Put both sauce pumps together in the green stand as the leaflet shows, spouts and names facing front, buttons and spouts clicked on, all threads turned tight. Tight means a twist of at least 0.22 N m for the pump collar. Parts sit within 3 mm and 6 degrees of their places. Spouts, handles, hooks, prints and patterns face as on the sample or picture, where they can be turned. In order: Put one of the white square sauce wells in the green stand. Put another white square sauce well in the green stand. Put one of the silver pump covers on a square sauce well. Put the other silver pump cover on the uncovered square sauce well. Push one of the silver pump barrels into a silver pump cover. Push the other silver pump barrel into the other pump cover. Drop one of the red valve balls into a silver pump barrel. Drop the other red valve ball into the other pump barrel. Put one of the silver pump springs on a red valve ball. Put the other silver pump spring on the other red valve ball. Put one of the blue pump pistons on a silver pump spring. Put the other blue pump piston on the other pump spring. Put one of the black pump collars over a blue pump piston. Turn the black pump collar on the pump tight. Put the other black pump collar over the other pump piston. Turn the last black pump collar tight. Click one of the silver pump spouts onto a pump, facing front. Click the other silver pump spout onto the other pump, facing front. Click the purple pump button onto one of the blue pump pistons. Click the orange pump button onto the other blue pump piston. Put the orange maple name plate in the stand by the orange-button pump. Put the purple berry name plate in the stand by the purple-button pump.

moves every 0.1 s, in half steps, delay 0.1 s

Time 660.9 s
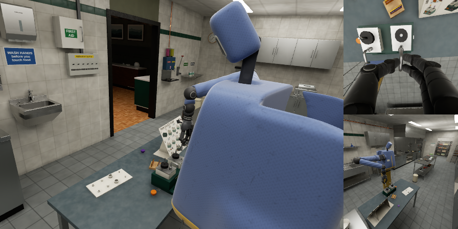C520 R536661548500600500560500580003t500488676i515513678m485513678e633536573

R504548498500494500500e503536503
R503522497
hold
hold
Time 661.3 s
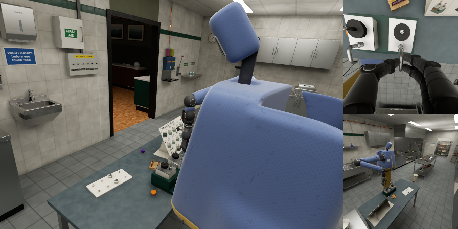C520 R538673548501600500553500585003t500488676i515513678m485513678e632543574

hold
R504506490508504510500e538526491
R510514482516508518500e567554482
R519516479518506522500e592566473
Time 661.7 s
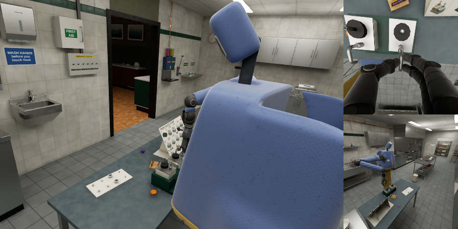C520 R539673548498600502554500584003t500488676i515513678m485513678e635544573

R518512484515502525500e599560468
R511508491511502518500e572536474
hold
R494502497
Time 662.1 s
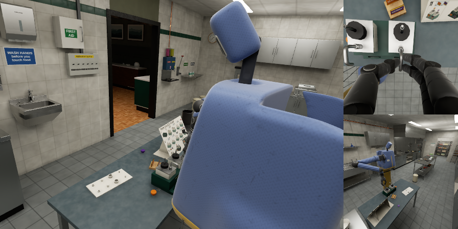C520 R542677545484598513557499582003t500488676i515513678m485513678e650555569

R493500499
R497500500
R499500499
R499500499
